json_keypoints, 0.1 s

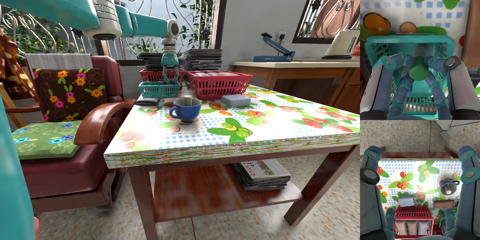R 419 5 328, 0 0 -100, 0 100 0, 126, tips 0 -73 123, 72 0 123, 0 72 123, -72 0 123. L 630 481 79, 1 0 -100, -1 -100 0, 22, tips 0 17 123, 19 0 123, 0 -18 123, -16 0 122. Camera 155 56 178, 71 55 -45, 61 -79 0
{"right": {"points": [419.4, 4.9, 447.5, 419.2, -68.2, 327.6, 419.2, 77.9, 327.5], "thumb": [0.0, -72.5, 123.2], "index": [72.4, 0.0, 123.3], "middle": [0.0, 72.4, 123.3], "ring": [-72.4, 0.0, 123.3]}, "left": {"points": [629.4, 481.1, 199.1, 630.1, 460.4, 79.1, 630.6, 502.4, 79.2], "thumb": [0.0, 17.5, 123.3], "index": [19.2, 0.0, 122.9], "middle": [0.0, -18.0, 123.1], "ring": [-16.5, 0.0, 122.5]}}

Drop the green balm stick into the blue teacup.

{"right": {"points": [418.8, 4.8, 447.8, 418.8, -68.4, 327.9, 418.8, 77.7, 327.7]}, "left": {"points": [627.8, 479.6, 239.3, 629.7, 466.0, 119.3, 630.1, 493.2, 119.3], "thumb": [0.0, 8.8, 119.0], "index": [7.1, 0.0, 117.4], "middle": [0.0, -5.3, 117.4], "ring": [-6.4, 0.0, 117.5]}}
